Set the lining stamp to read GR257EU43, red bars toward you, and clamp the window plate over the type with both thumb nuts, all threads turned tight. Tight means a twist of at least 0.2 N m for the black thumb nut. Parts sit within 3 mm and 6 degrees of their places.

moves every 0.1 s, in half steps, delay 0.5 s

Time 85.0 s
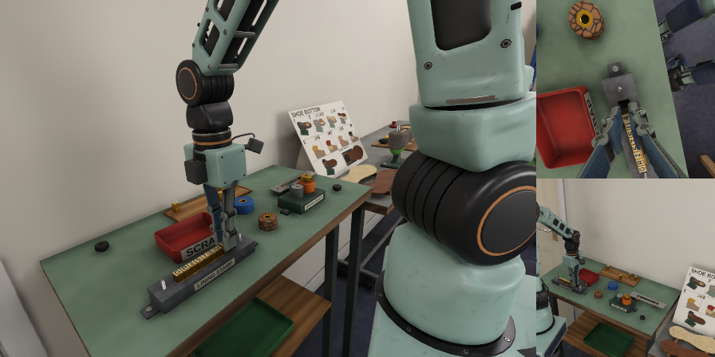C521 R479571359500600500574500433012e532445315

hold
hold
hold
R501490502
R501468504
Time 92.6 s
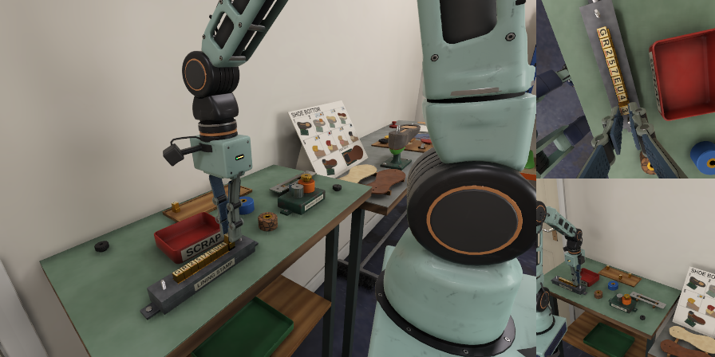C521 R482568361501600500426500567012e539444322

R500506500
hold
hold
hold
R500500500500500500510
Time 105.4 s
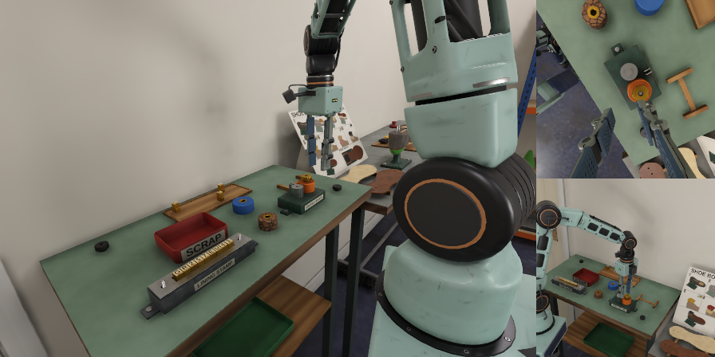C521 R537554419500600499444501583038e541447337

R508538511502502499500
R501522502
hold
hold
hold
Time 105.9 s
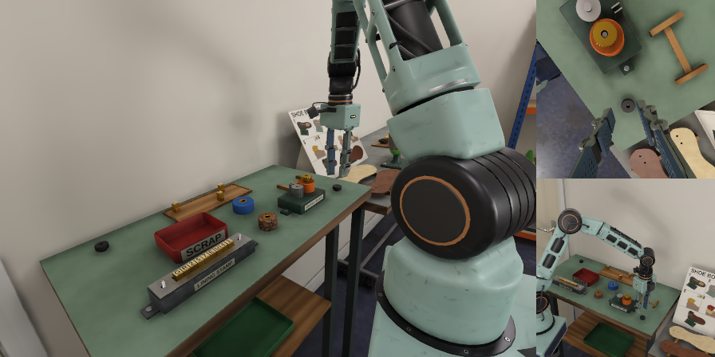C521 R553568435500600499449501586038e537457360

hold
R500510500
R500520500
R500524500
R500520500
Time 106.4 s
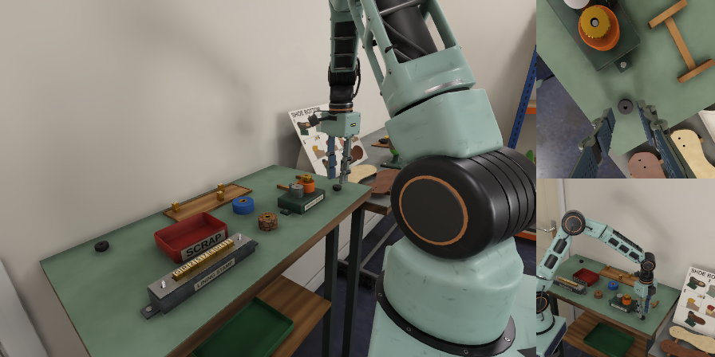C521 R553571436500600500449500586038e536458361

R499514498
R500508500500500500462
R500504500
hold
R500500500
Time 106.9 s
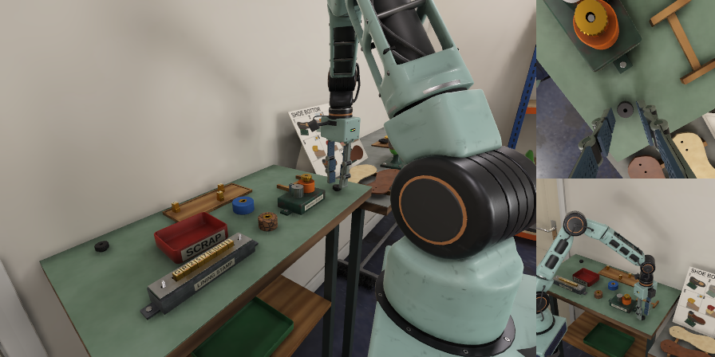C521 R553576436500600500449500586038e536459363

hold
hold
R500496500
R500480500
R499458498
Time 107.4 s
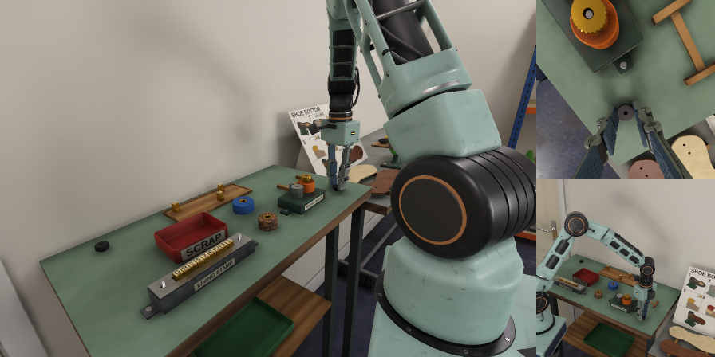C521 R553577435500600500449501586026e536460363

R494434492500494500500
R484422482500488500500
R463420460500474500500
R444428440500458500500
R429440423499446498500
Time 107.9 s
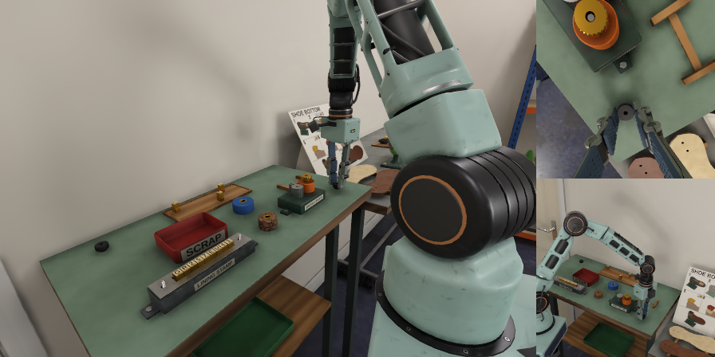C521 R553572435500600500449500586025e537458361

R423456418497442500500
R419470416497442500500
R418476411498440501500
R417484409498438501500
R418490411497438500500
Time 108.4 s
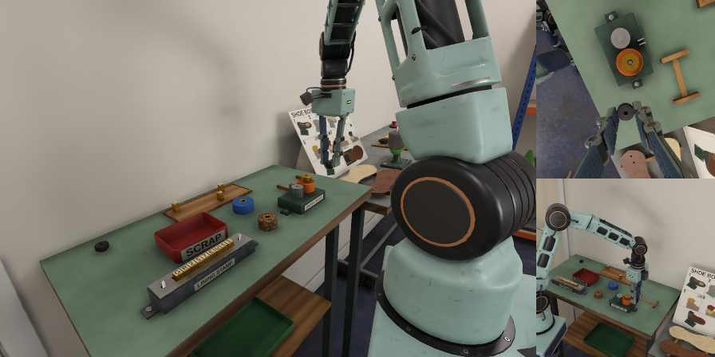C521 R541552423501600501425500567025e541448341

R415498411497438500500
R417502412498440501500
R417510412498440501500
R417518412498440501500
R422528416498444501500
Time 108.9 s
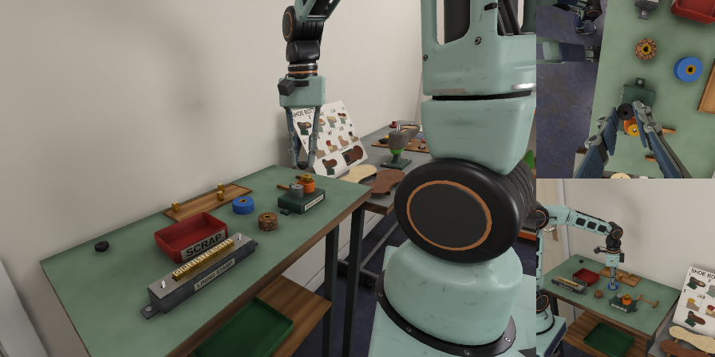C521 R518546399501600501401501515025e549443323

R428540421497446502500
R443550438497456502500
R459554458498472501500
R476548478498484501500
R491536491
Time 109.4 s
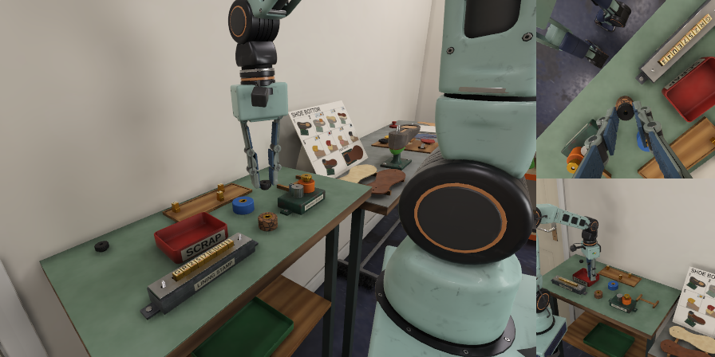C521 R496550375501600501409502459025e550443318

R499516498
R501504502
R501500502
hold
hold
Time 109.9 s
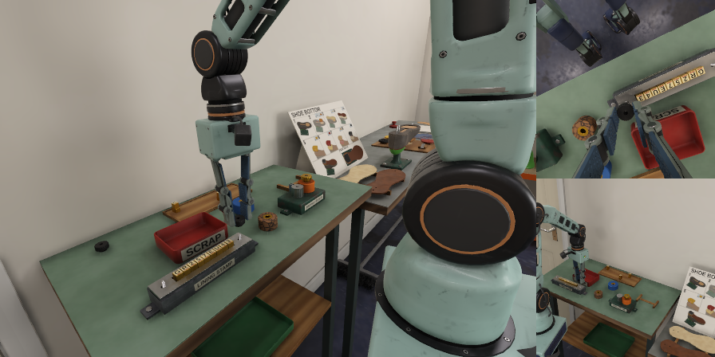C521 R486563365501600500422501438025e543443321

R500504500
R500508500
R500510500
R500510500
R500510500
R500510500
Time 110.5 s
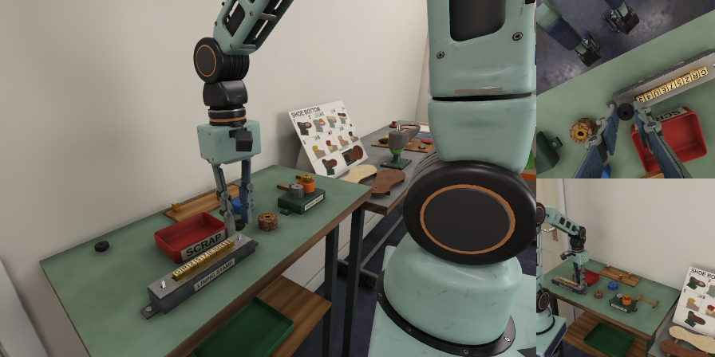C521 R486563365500600500422500438025e543444321

R500510500
R500510500
R500508500
R500506500
hold
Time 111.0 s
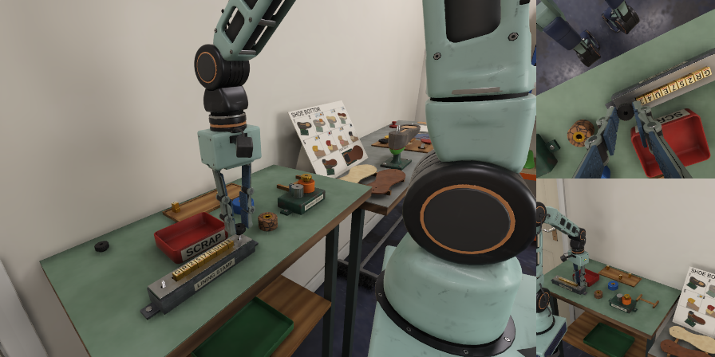C521 R486566365500600500422500438025e542444322

hold
R500500500500524500500
R500500500500554500500
R500500500500584500500
R500502500500606500500
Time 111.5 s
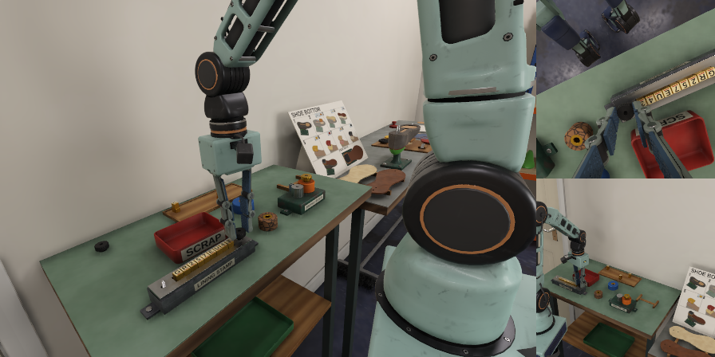C521 R486568365500600500422500438025e540444323

R500500500500614500500
R500500500500616500500
R500500500500618500500
R500500500500618500500
R500502500500616500500
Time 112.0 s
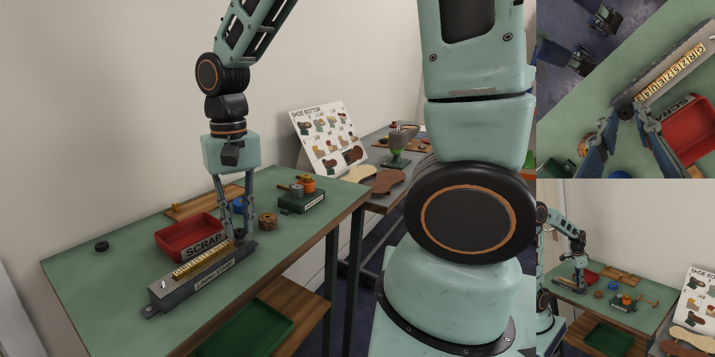C521 R486568365500600500402500482025e540444323

R500502500500616500500
R500502500500618500500
R500502500500620500500
R500502500500618500500
R500500500500620500500
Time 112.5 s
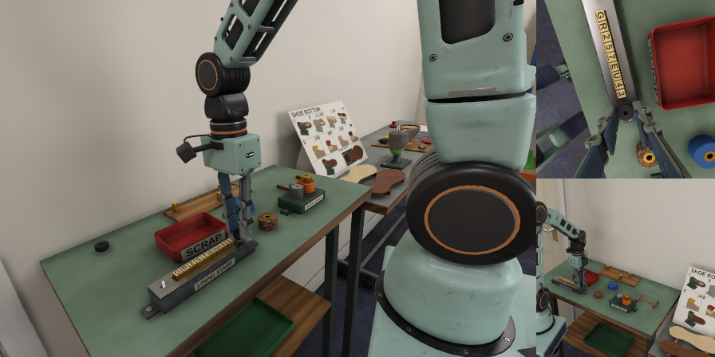C521 R486568365500600500432500573025e540444322

R500500500500616500500
R500502500500618500500
R500502500500618500500
R500502500500618500500
R500500500500618500500
